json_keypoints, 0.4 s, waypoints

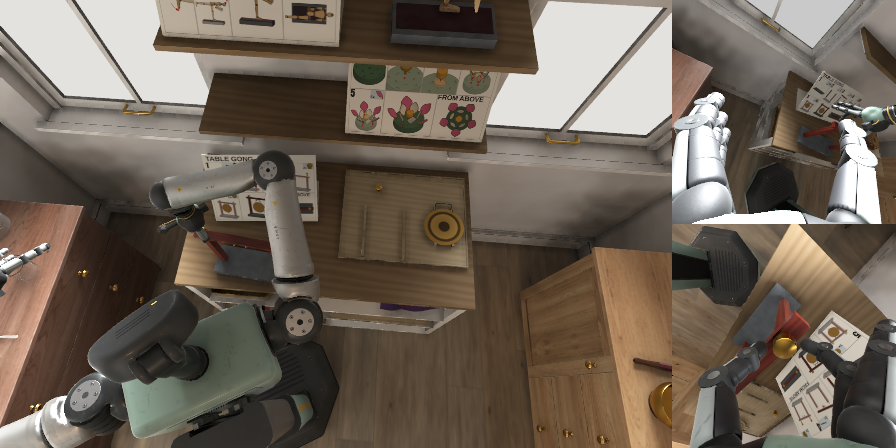R 492 -47 318, 0 1 -100, 98 21 0, 38, tips 0 -29 145, 23 99 133, 0 27 146, -23 101 131. L 522 364 505, 64 -51 -58, -31 -85 42, 126, tips 0 76 145, 23 -74 147, 0 -74 147, -23 -74 147. Base. Camera -118 -252 1479, 36 -16 -92, -41 -91 0
{"right": {"points": [491.6, -48.5, 438.4, 463.5, -53.4, 318.3, 520.3, -41.3, 318.5], "thumb": [0.0, -28.7, 145.0], "index": [23.0, 98.8, 132.6], "middle": [0.0, 27.1, 146.4], "ring": [-23.0, 100.8, 130.7]}, "left": {"points": [445.8, 425.5, 574.0, 499.5, 301.7, 535.1, 544.7, 426.6, 474.2], "thumb": [0.0, 75.7, 144.9], "index": [23.0, -74.0, 146.6], "middle": [0.0, -74.0, 146.6], "ring": [-23.0, -74.0, 146.6]}, "base": [0.0, 0.0, 0.000]}

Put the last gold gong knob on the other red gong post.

{"right": {"points": [492.0, -49.7, 460.2, 464.2, -52.9, 340.0, 520.9, -40.3, 340.6], "thumb": [0.0, -28.7, 144.8], "index": [23.0, 102.4, 129.5], "middle": [0.0, 27.4, 145.6], "ring": [-23.0, 101.9, 129.5]}, "left": {"points": [446.0, 425.4, 573.9, 499.8, 301.6, 535.0, 545.0, 426.5, 474.2], "index": [23.0, -74.1, 146.5], "middle": [0.0, -74.1, 146.5], "ring": [-23.0, -74.1, 146.5]}}
